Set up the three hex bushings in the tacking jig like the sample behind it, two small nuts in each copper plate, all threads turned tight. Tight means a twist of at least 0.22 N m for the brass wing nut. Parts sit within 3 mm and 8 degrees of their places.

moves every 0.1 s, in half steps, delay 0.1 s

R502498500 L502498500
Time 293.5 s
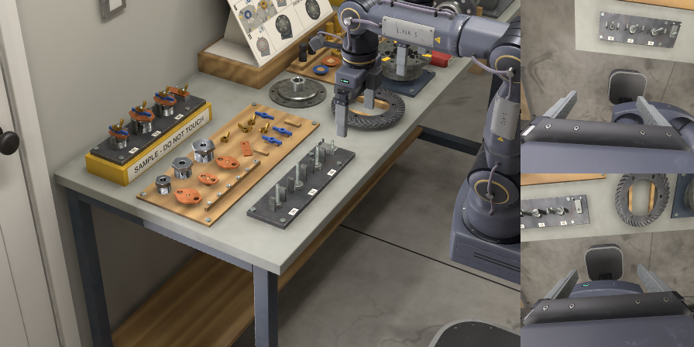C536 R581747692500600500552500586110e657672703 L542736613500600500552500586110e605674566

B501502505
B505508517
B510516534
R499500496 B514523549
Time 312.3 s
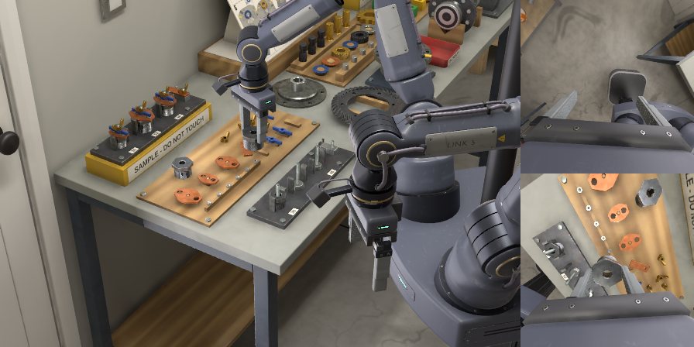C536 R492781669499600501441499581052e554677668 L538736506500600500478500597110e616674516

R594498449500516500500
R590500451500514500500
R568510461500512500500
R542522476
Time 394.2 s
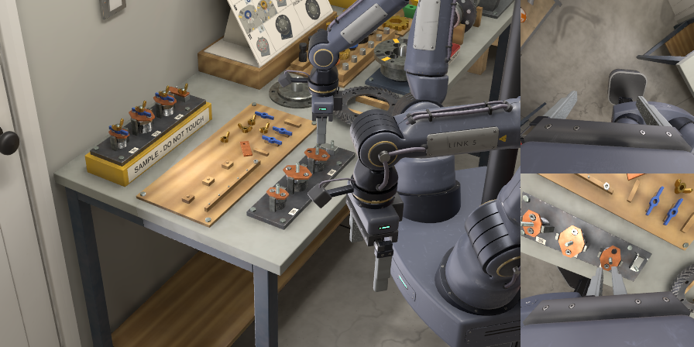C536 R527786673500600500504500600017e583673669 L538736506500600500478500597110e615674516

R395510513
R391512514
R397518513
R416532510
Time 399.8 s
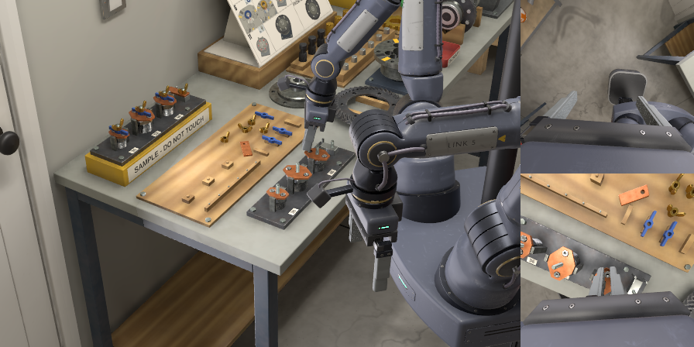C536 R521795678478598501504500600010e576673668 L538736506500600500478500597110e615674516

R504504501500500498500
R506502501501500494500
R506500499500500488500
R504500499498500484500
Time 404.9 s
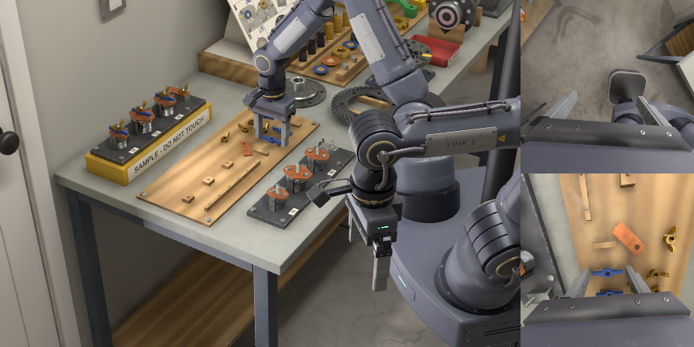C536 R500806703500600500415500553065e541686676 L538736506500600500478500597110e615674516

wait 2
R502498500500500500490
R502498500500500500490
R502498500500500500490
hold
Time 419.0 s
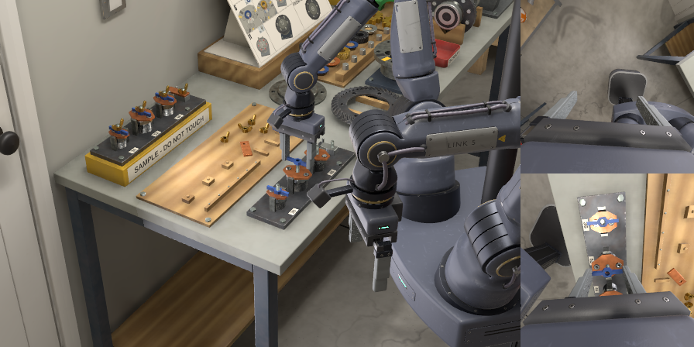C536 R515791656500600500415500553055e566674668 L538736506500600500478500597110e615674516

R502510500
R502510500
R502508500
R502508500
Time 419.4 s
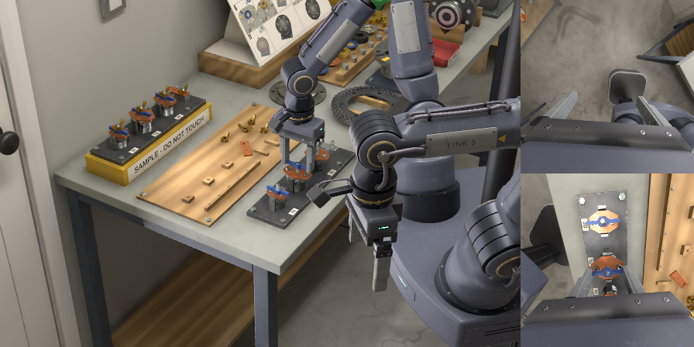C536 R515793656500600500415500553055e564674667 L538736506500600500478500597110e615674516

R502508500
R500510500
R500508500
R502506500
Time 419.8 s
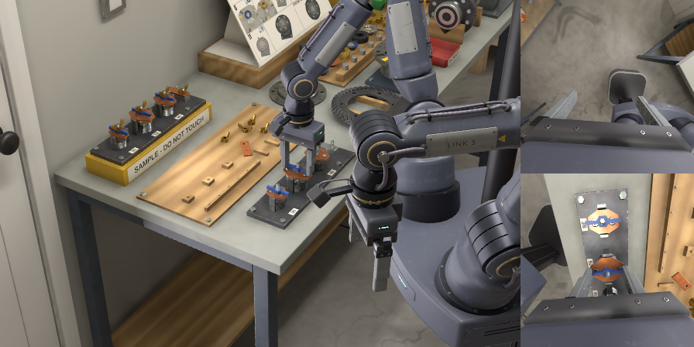C536 R515795656500600500415500553055e562675667 L538736506500600500478500597110e615674516

hold
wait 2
R502500500500500500510
R502500500500500500509
hold
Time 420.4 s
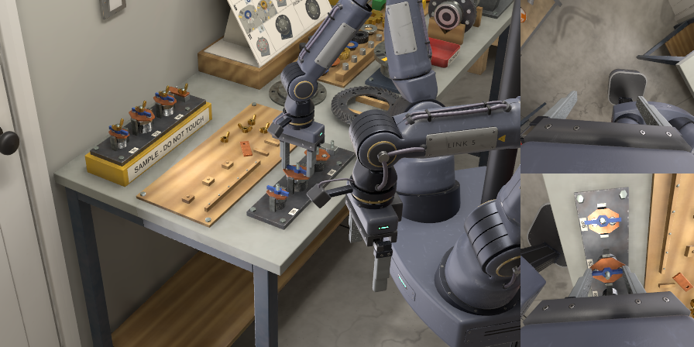C536 R515796656500600500415500553055e561675667 L538736506500600500478500597110e615674516

hold
hold
hold
R500488500
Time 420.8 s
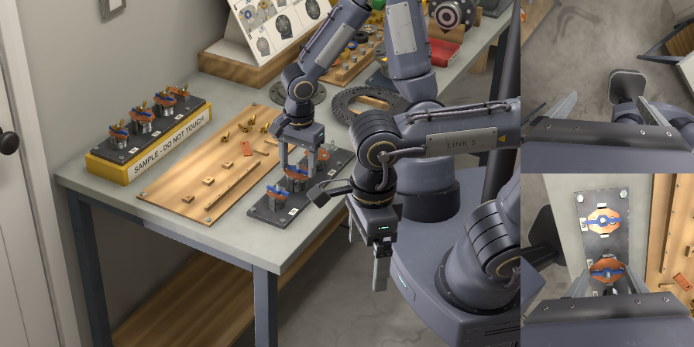C536 R515796656500600500415500553064e561675667 L538736506500600500478500597110e615674516

R500466500
R501452510
R500450526
R496466552500502500497
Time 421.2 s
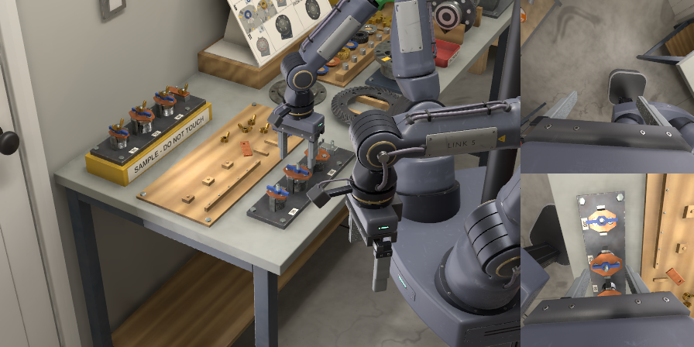C536 R515789657500600500415500553064e567674668 L538736506500600500478500597110e615674516

R490486581
R487500601
R488506609
R488506611
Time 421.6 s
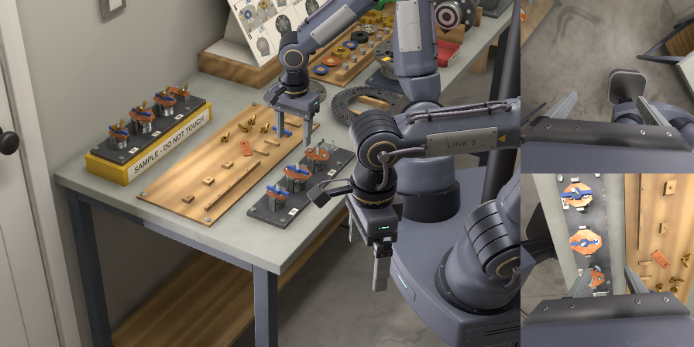C536 R512786675500600500415500553061e570674668 L538736506500600500478500597110e615674516

R488506611
R488508609
R487512613
R489524602
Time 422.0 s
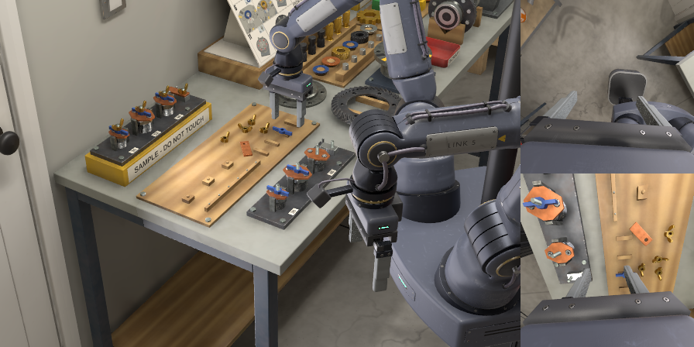C536 R509788700500600500416500553061e561676670 L538736506500600500478500597110e616674516

R493540576
R497546550
R499536522
R499522506
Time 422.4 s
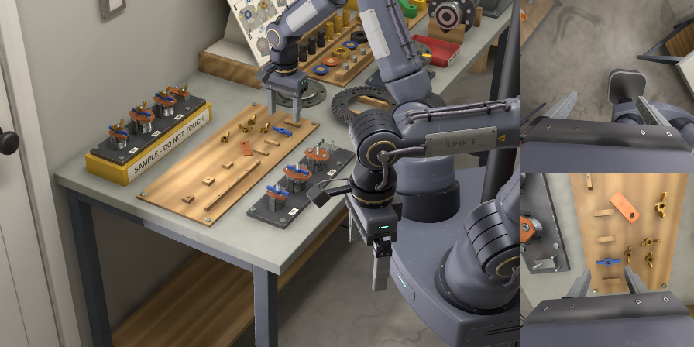C536 R508797715500600500415500553061e549682676 L538736506500600500478500597110e616674516

R500510500
R502504498
R502500498
hold
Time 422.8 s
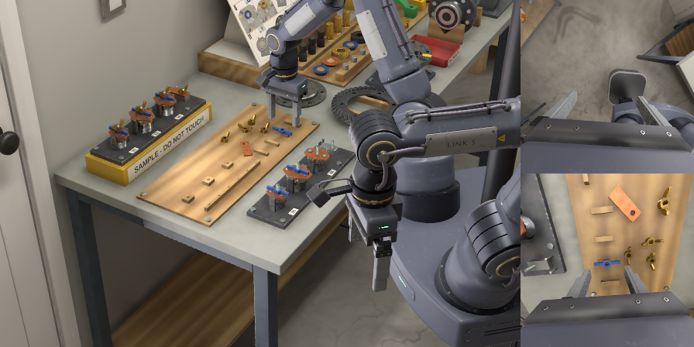C536 R508799715500600500415500553061e547684677 L538736506500600500478500597110e615674516

hold
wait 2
R502514500
R502530500
R502532498
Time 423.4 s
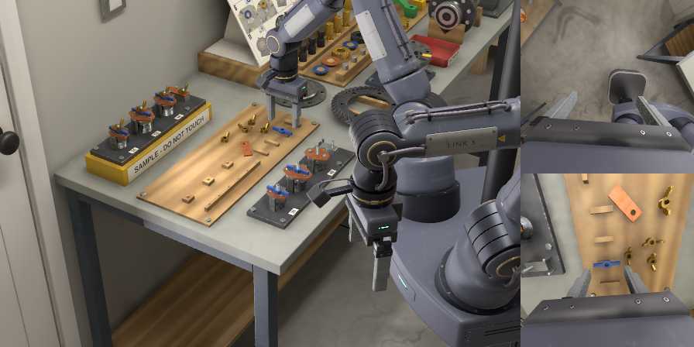C536 R507801715500600500415500553061e546685677 L538736506500600500478500597110e615674516

R500524498
R502514498
R502506500
hold
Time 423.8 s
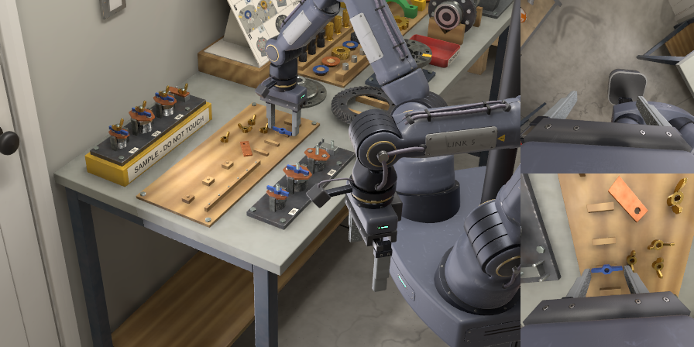C536 R507806715500600500415500553061e543687679 L538736506500600500478500597110e615674516

hold
R502498498500500500460
R502498498500500500460
R502498500500500500460
R502498500500500500460
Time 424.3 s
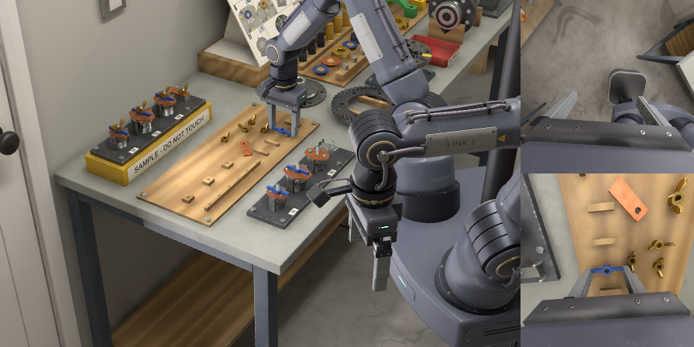C536 R507806715500600500415500553055e543687679 L538736506500600500478500597110e615674516

R502498500500500500490
R502498498500500500490
R502498498500500500490
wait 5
R502478500
R503454496
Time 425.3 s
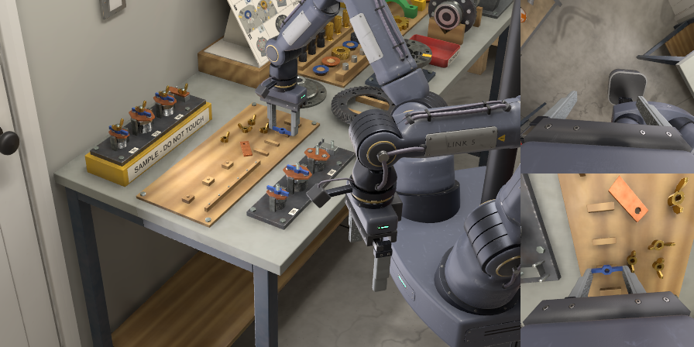C536 R507806715500600500415500553055e543687679 L538736506500600500478500597110e615674516

R511428483
R521418465
R535436438
R547462416
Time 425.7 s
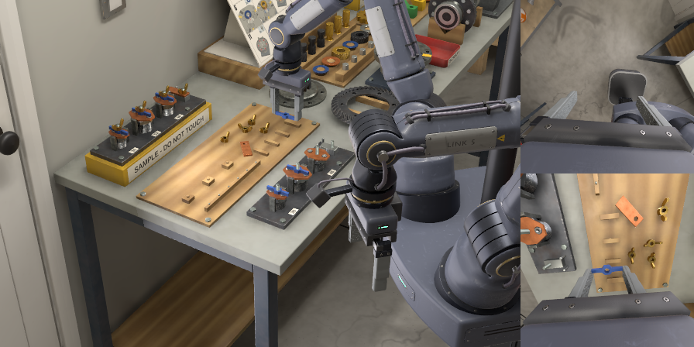C536 R510791709500600501415499553055e553680674 L538736506500600500478500597110e615674516

R552484405
R555498403
R552502405
R547502416
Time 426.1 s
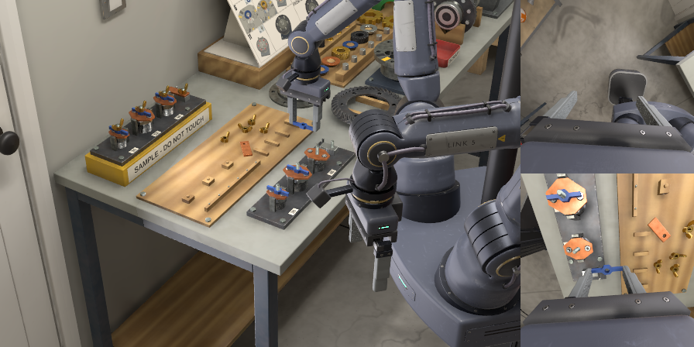C536 R521788689500600501415500553055e570674669 L538736506500600500478500597110e615674516

R535504438
R522504461
R511504479
R505504493
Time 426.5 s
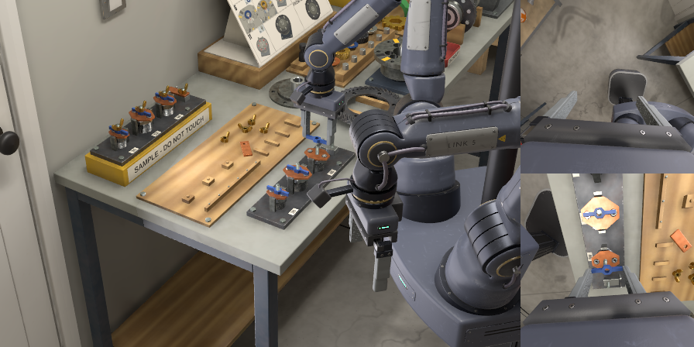C536 R528789677500600500415500553055e580673668 L538736506500600500478500597110e615674516

hold
hold
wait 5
R502502498
R500506498
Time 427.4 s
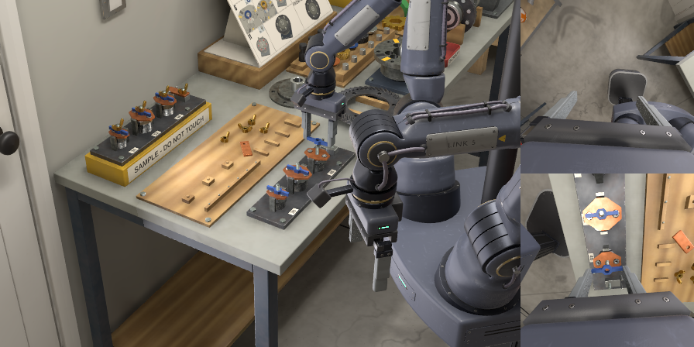C536 R528790677500600500415500553055e580673668 L538736506500600500478500597110e615674516

R500508500
R502510500
R502510500
R502508500
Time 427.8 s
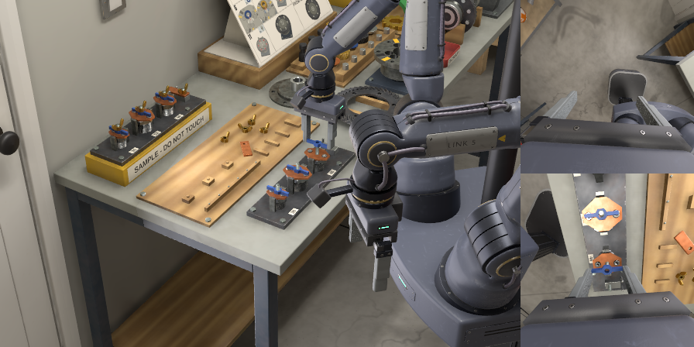C536 R528791676500600500415500553055e578673668 L538736506500600500478500597110e615674516

R502508500
R502510500
R500510500
R500510500
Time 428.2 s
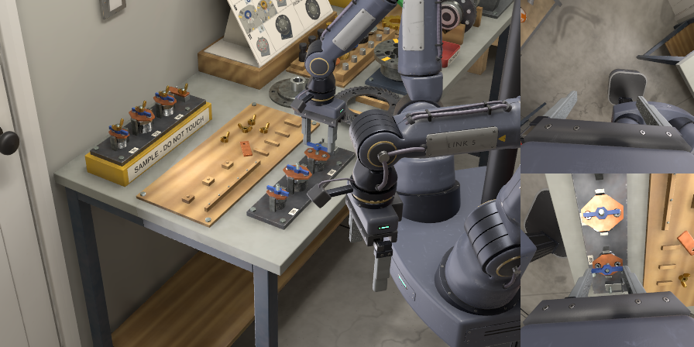C536 R528794676500600500415500553055e575673668 L538736506500600500478500597110e615674516

R502508500
R502508500
R502508500
R502506500
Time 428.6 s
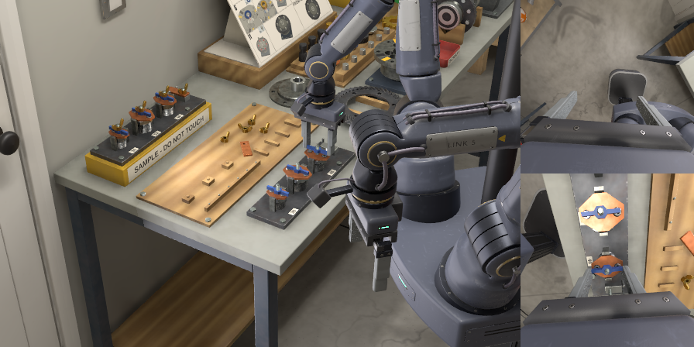C536 R528796677500600500415500553055e573673669 L538736506500600500478500597110e615674516

hold
hold
hold
R500500500500500500510
R500500500500500500509
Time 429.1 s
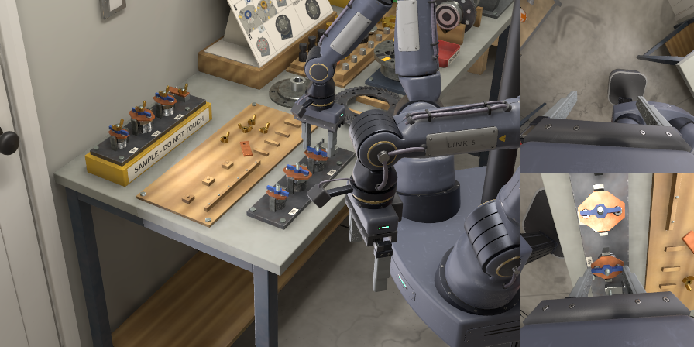C536 R528797677500600500415500553055e572674669 L538736506500600500478500597110e615674516

hold
hold
hold
hold
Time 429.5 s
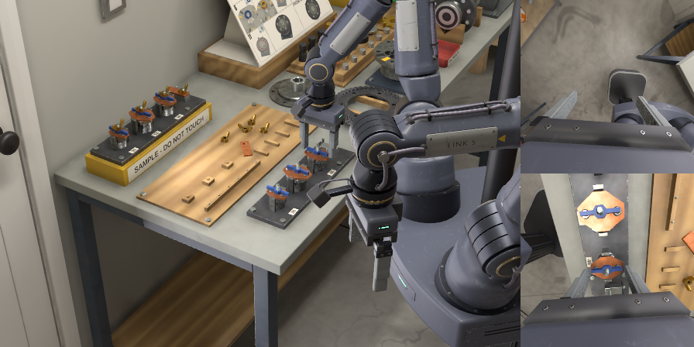C536 R528797677500600500415500553064e571674669 L538736506500600500478500597110e615674516

R502486498
R502464498
R493448505500496502500
R478448513500488500500
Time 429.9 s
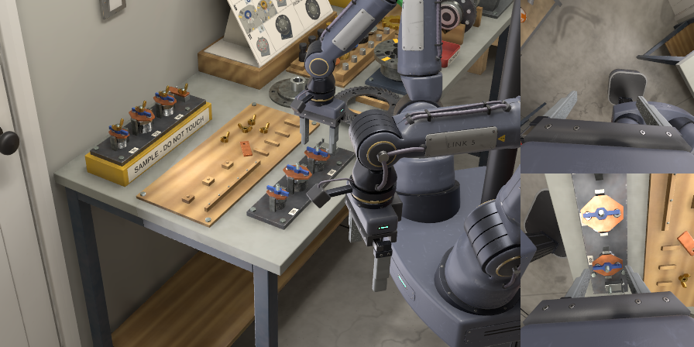C536 R528793676500600500415500553064e576673668 L538736506500600500478500597110e615674516

R452464523500476500468
R424488537500464500500
R404504547500454500500
R395510553500450500500
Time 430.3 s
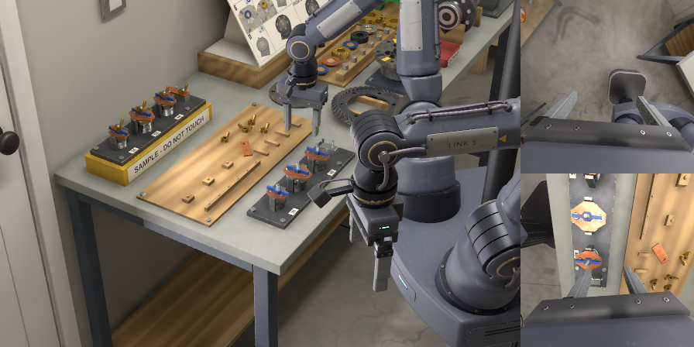C536 R515786683500600500406500534051e573673669 L538736506500600500478500597110e616674516

R395510553500448500500
R393514553500446502500
R408530545500454502500
R432552535502466502500
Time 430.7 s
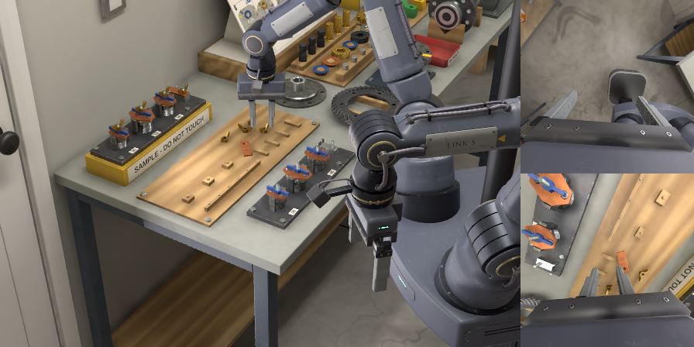C536 R492789694500600499400500496032e550680671 L538736506500600500478500597110e616674516

R456560522502478502500
R482548512
R495528503500498502500
R502514500
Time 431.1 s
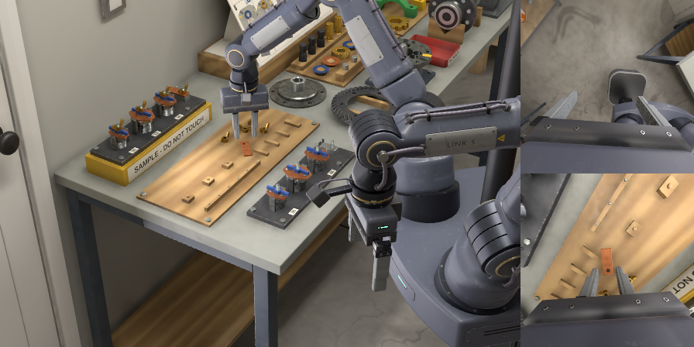C536 R484800698500600500402500482032e537688674 L538736506500600500478500597110e616674516

R502506498
hold
hold
hold
hold
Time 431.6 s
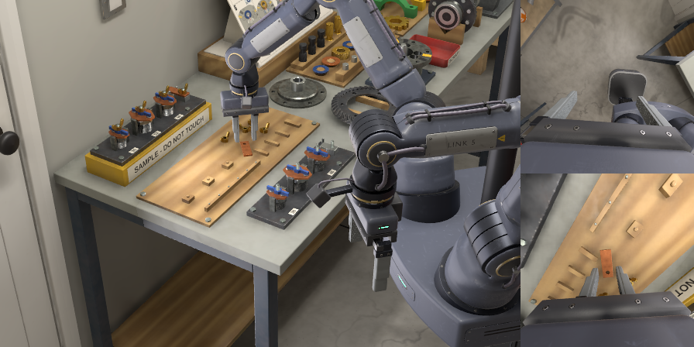C536 R484802698500600500402500482032e536689675 L538736506500600500478500597110e616674516

hold
R497484504500508500500
R489472508500520500495
R471476518500544500500
R457490528500564500500
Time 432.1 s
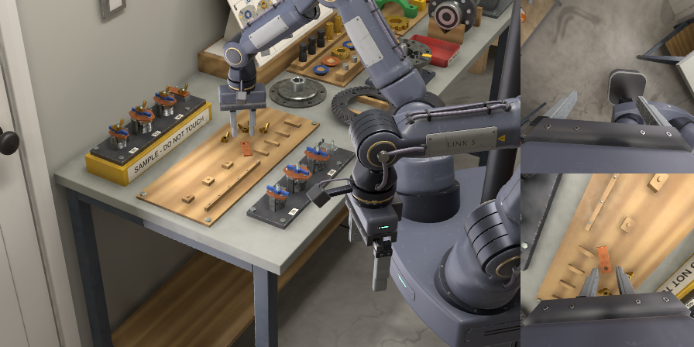C536 R481798699500600500400500493032e536689675 L538736506500600500478500597110e616674516

R455498532500570500500
R460502526500564500500
R471508520500548500500
R484510512502528500500
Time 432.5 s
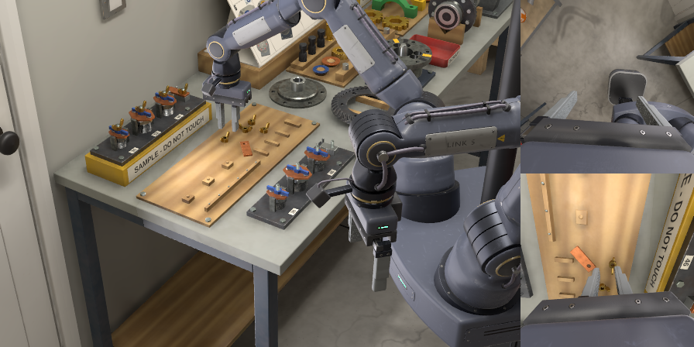C536 R472798706500600500409500541027e529694674 L538736506500600500478500597110e616674516

R495508505502514500500
R498504502e491506493
hold
R502500498
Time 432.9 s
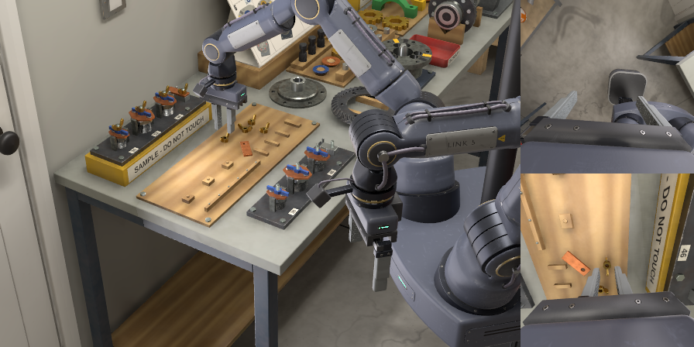C536 R470800707500600500413500549027e525697673 L538736506500600500478500597110e616674516

hold
hold
hold
R502514498
R502528498
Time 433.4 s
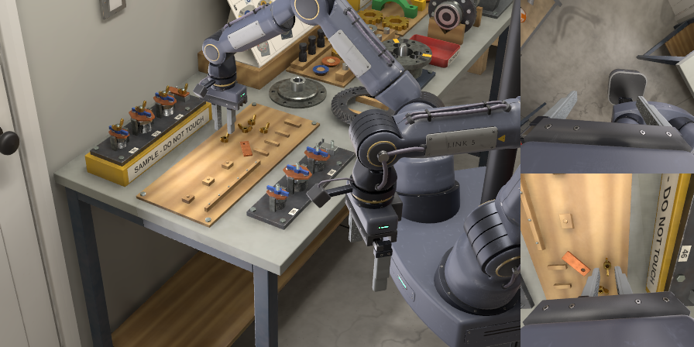C536 R470800707500600500413500549027e525697673 L538736506500600500478500597110e616674516

R502532500
R502524500
R502516500
R502508498
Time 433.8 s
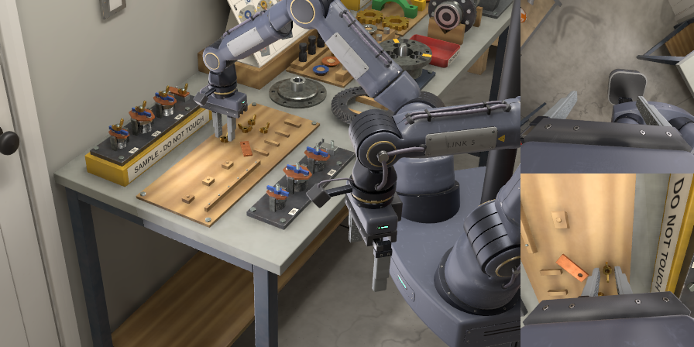C536 R470806707500600500413500549027e523700674 L538736506500600500478500597110e616674516

hold
hold
R502498500500500500473
hold
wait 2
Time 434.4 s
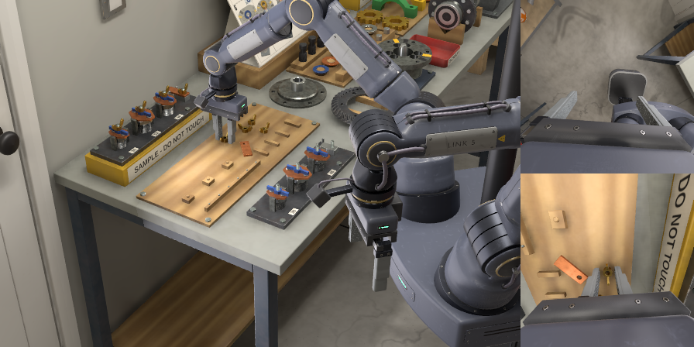C536 R470808707500600500413500549027e522700674 L538736506500600500478500597110e616674516

hold
hold
hold
hold
R502476498
